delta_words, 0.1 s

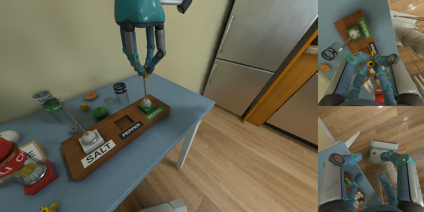R 355 5 222, 0 100 -1, -40 -1 -91, 49, tips 0 -31 123, 32 0 123, 0 31 123, -32 0 123. L -32 94 234, 0 100 0, 93 0 -37, 8, tips 0 11 123, 11 0 123, 0 -11 123, -11 0 123. Base. Head -13 42. Camera 1130, 0 67 74, 100 0 0

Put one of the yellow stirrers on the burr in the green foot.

R right 0 open 1t500500500i500500500m500500500r500500500 L left 8 up 31 away 39 tipaway 0 close 8t500489494i484500491m500517490r517500490 B500500500 E500499
